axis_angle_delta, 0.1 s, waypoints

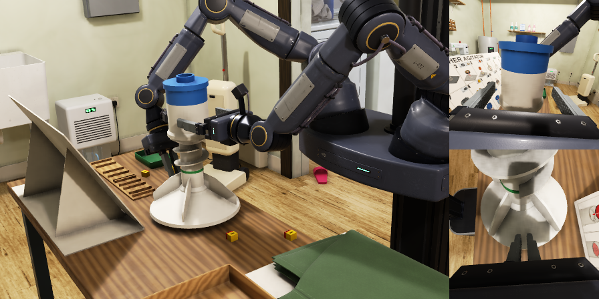R 486 -325 816, -1 50 -87, 100 2 0, 10. L 475 -181 1005, 17 -99 0, -99 -17 0, 110. Base. Camera 1086 877 1356, -50 -80 -34, -83 55 -5

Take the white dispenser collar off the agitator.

right position: 0.0 0.0 -1.0
left position: 0.3 -1.4 0.0
base: 0.0 0.0 0.0
